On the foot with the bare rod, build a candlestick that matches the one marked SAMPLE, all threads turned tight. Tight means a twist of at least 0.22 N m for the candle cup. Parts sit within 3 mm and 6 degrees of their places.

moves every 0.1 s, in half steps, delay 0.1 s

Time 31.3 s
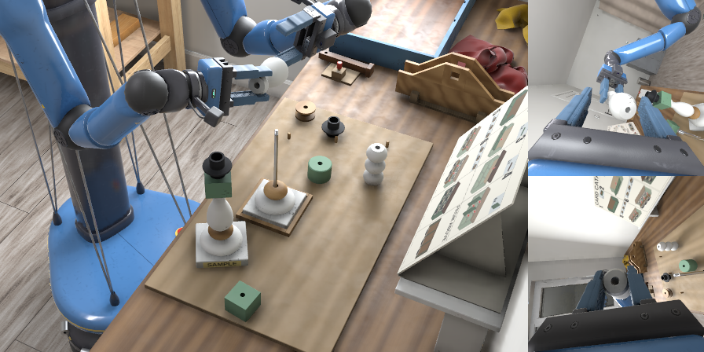C545 R507717523589525537487594467038e410757539 L512717550432494427479597511079e489759624

R510524504442508528500 L540558536535446542500
R508524500441508530500 L538558532537448542500
R510524498441510530500 L537558531537448542500
R511524497442510531500 L538558532538446542500
R511524497444510533500 L537558534536446543500
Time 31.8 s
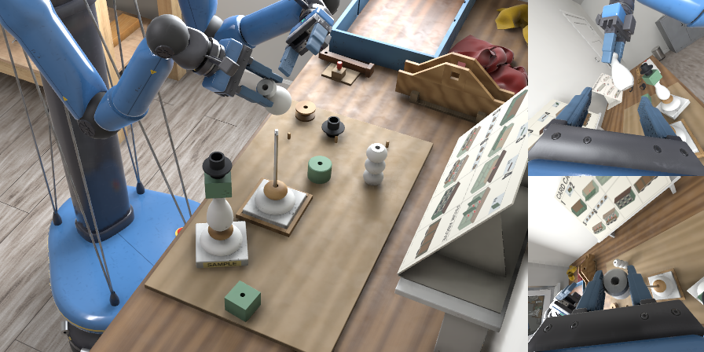C545 R510724524579561504461555426038e422753543 L523732560477506403435574520079e468766637

R511524494446510532500 L536558535536446543500
R510522495453508528500 L534558537538446542500
R510518495464506522500 L533558538538446542500
R506512497477504514500 L532562539538446542500
R503506497 L530564541538446542500
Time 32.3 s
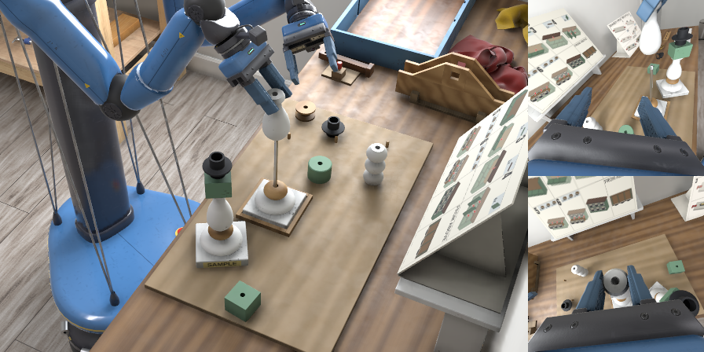C545 R513730523559574467447504416038e430750553 L533749570518539410407537497079e456767640

L529564545538446542500
L529566548538446542500
L529568551536448541500
L529568551533452538500
L523556543528462531500
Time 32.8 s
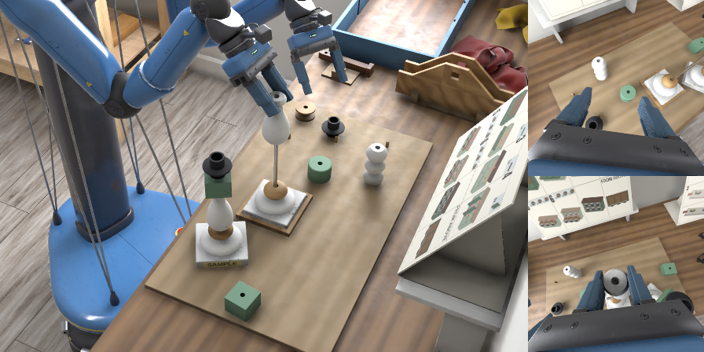C545 R513731523557574463446500416038e430750554 L540765581533573440408509461079e460767639

L516540530519474520500
L508522518510486509500
L503508508504494504500
hold
R499498501
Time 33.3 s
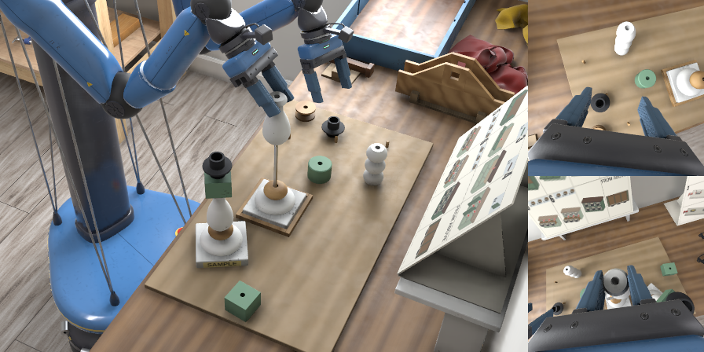C545 R513731523557574463446500416038e430750554 L545777590529589463421500439079e465767636

hold
R500500508
R501500520
R502500534501500501500
R501500544
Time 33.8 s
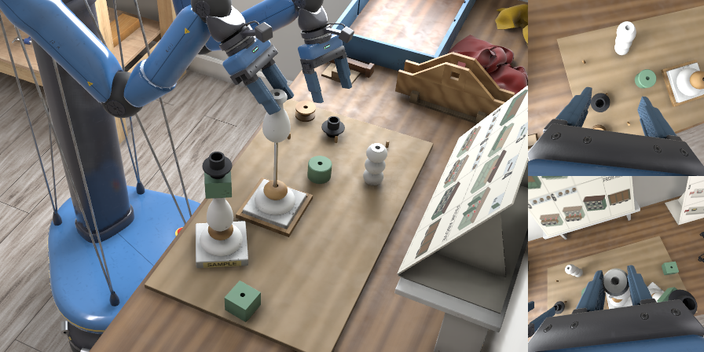C545 R514731525557574464446500416038e430750556 L545777590528589464421500439079e465767636

R501504544 L499500501
R500508533
R501512517
R500516506
R499516499
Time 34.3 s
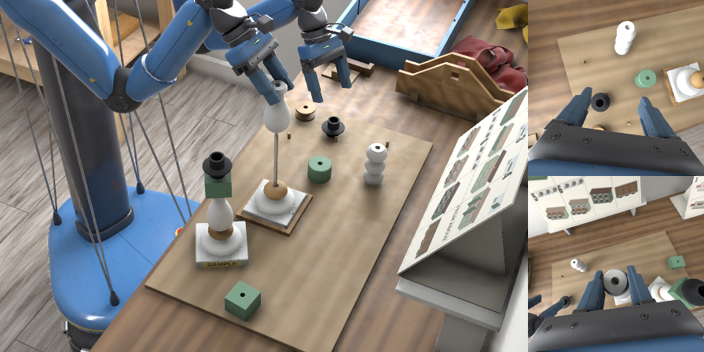C545 R514734534556574464446500416038e430751560 L545777590528589463421500439079e465767636

R499516499
R500512500
hold
R499500501
hold
hold
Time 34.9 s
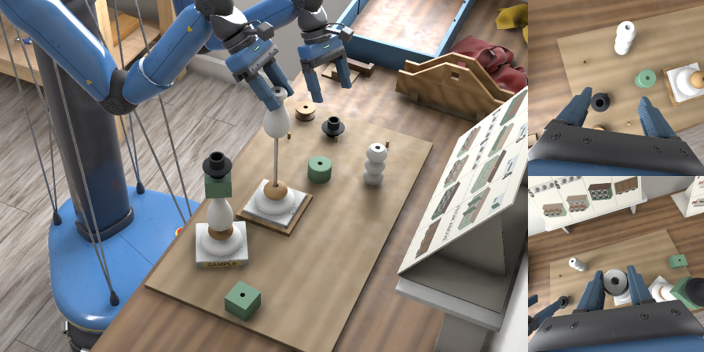C545 R514737534556574464446500416038e427752560 L545777590528589464421500439079e465767636

hold
R500498500
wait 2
R499518499
R499540499
R497566500
R499582501
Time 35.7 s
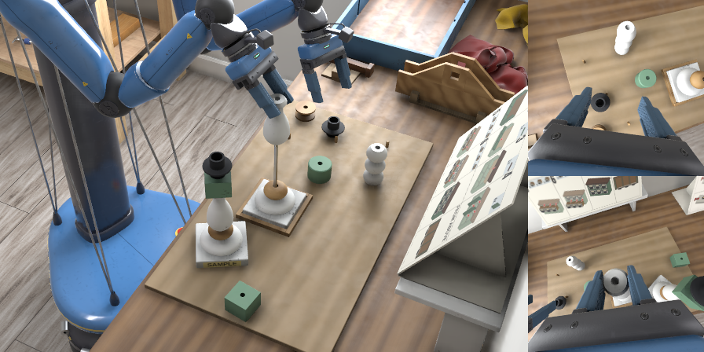C545 R514743534556574464446500416038e424754561 L545777590528589464421500439079e465767636

R499590501
R500588500
R500584500
R499574501
R499552501
